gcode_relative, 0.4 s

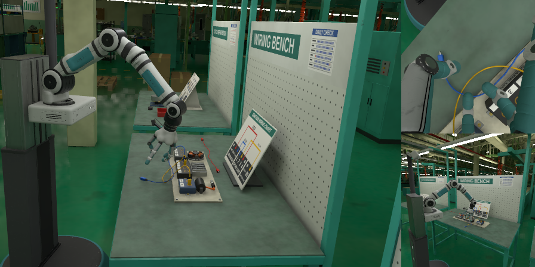R 567 -72 936, -30 20 -93, 95 6 -30, 44, tips 0 -30 146, 113 -37 129, 17 24 146, -18 24 146, -113 -37 129. Base. Camera 895 -1758 1531, -8 96 -27, 99 10 6

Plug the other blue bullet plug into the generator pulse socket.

G91 G1 X-33.3 Y-43.3 Z-29.8 A-5.0 B10.6 C-22.3 S44.2
